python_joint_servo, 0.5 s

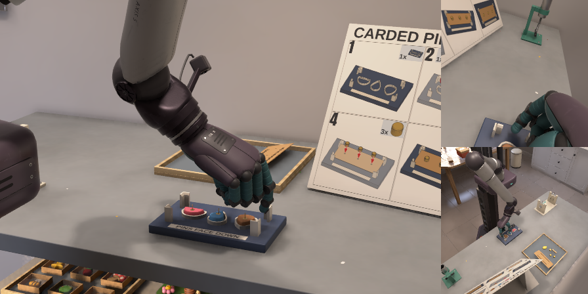R joints 57 58 42 123 60 -65 -2, 434 -226 50, 36 -4 -93, -13 -99 0, 25, tips 15 19 125, 15 75 126, 7 44 68, -10 41 60, -21 40 55. Torso joints 782. Base. Camera -420 -531 426, 88 36 -31, 37 -93 0
arm.servo_j([0.999, 1.008, 0.739, 2.154, 1.039, -1.128, -0.027])
arm.gripper.move(0.025)
arm.move_thumb(0.015, 0.019, 0.125)
arm.move_index(0.015, 0.075, 0.126)
arm.move_middle(0.007, 0.044, 0.068)
arm.move_ring(-0.010, 0.041, 0.060)
arm.move_little(-0.021, 0.040, 0.055)
torso.move(0.782)
base.move(0.000, 0.000, 0.000)

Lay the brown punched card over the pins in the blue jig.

arm.servo_j([0.751, 1.044, 0.796, 1.814, 1.342, -1.272, -0.314])
arm.gripper.move(0.026)
arm.move_thumb(0.016, 0.018, 0.125)
arm.move_middle(0.006, 0.044, 0.074)
arm.move_ring(-0.010, 0.041, 0.064)
arm.move_little(-0.022, 0.040, 0.059)
